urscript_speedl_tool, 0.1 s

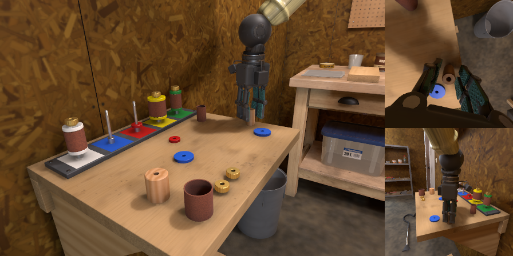R 166 245 719, -1 100 0, 91 0 41, 41. Base. Camera 1165, -2 37 93, 100 4 0

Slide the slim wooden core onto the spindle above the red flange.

speedl(in_tool([-0.004, -0.003, -0.006, 0.00, 0.00, 0.00]), a=5)
rq_move(220)
set_base([0.000, 0.000, 0.00])
